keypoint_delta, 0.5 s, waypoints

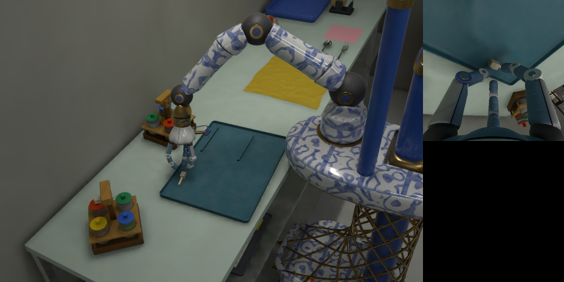R -173 1054 1161, -8 95 -29, -24 -30 -92, 24, tips 0 -10 147, 21 12 147, -22 13 147. Base. Camera 1927, -4 63 77, 100 7 0

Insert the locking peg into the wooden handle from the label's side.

R501530501t500500499i500500500m500500500 B500500500
